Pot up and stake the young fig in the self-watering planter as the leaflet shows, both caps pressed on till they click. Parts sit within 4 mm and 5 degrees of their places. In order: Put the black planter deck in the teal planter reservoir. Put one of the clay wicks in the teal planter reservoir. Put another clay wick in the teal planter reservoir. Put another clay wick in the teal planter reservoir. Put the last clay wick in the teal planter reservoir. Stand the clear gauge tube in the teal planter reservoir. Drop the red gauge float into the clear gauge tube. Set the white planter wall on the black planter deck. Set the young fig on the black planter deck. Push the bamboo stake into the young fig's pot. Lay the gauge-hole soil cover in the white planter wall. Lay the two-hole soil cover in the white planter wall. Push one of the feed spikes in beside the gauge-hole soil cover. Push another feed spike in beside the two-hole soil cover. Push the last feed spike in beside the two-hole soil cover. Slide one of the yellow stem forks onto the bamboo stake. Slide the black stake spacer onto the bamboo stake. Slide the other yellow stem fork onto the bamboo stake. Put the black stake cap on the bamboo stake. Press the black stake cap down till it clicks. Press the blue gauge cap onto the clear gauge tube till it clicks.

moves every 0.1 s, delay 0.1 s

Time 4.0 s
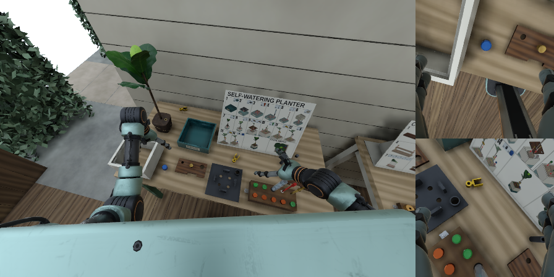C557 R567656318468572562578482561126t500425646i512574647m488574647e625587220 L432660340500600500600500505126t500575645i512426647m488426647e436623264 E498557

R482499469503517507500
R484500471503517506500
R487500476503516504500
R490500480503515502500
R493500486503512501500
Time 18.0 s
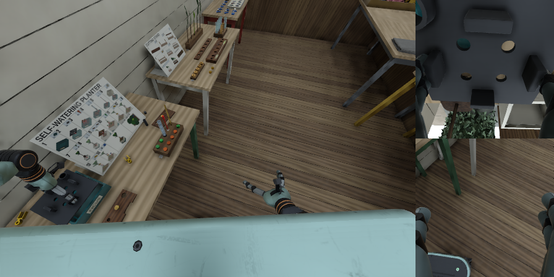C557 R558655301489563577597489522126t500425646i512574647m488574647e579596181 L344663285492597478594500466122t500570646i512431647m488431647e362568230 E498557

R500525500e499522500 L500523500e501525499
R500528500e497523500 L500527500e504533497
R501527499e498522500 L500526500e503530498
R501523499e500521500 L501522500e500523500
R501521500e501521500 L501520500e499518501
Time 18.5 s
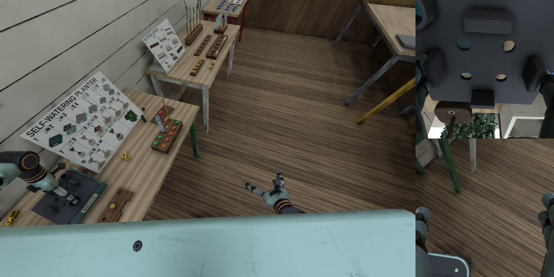C557 R558657300490563577597489522126t500425646i512574647m488574647e578596181 L344664285492597478594500466122t500570646i512431647m488431647e364570229 E498557

R501520500e501521500 L501520500e499518501
R501519500e502520500 L501518501e498513502
R500514499e503517499 L501513501e495503504
R500506500 Le497498503
R501502500
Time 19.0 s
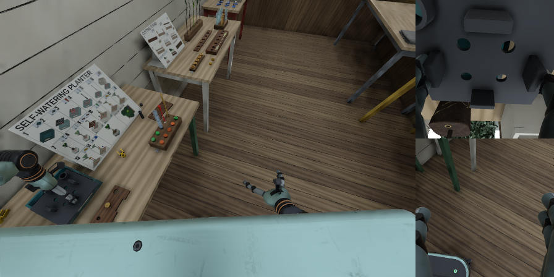C557 R558654300489563577597489522126t500425646i512574647m488574647e579596181 L344662285492597478594500466122t500570646i512431647m488431647e363567230 E498557

hold
hold
hold
E505498
E524492
E555482
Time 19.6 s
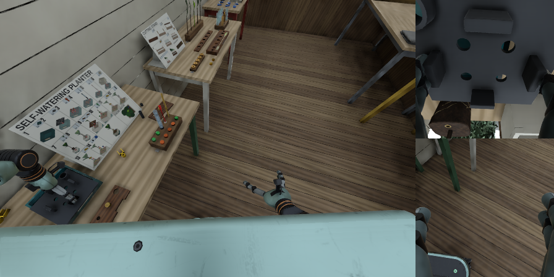C557 R558655300490563577597489521126t500425646i512574647m488574647e579596180 L345663287491597478594500465122t500570646i512431647m488431647e362568232 E498557

E590471
E619461
E637454
E640453
E629457
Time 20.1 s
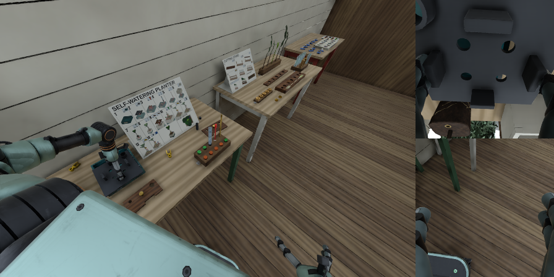C547 R583658259530563572595489470126t500425646i512574647m488574647e541599145 L391666354482597485564500423122t500570646i512431647m488431647e379571297 E528547

E603466
E567478
hold
hold
hold
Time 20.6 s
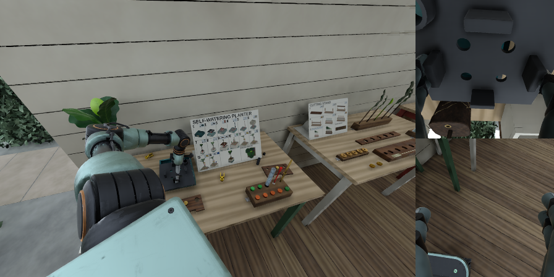C539 R587661219558563552573490432126t500425646i512574647m488574647e500602133 L454668386477597494525500403122t500570646i512431647m488431647e419574340 E553539

hold
hold
hold
L498498510501502500500
L497496522501503501500
L496494529
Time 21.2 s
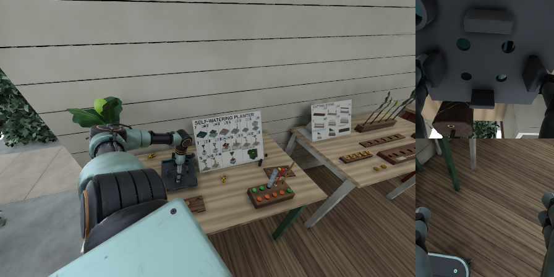C539 R587661218558563552572490431126t500425646i512574647m488574647e500602133 L455668390476597496522501402122t500570646i512431647m488431647e420574341 E553539

L496494529
L494498526500499500500
L495504519500498500500
L497512510
L499518504
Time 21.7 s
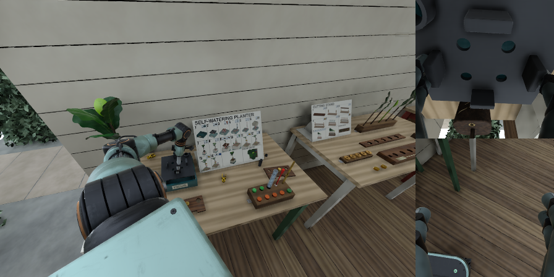C539 R587661218558563552572489431126t500425646i512574647m488574647e500602133 L453667402476597494523500403122t500570646i512431647m488431647e427588340 E553539

L500519500
L500515500
L500509500
hold
L501500499
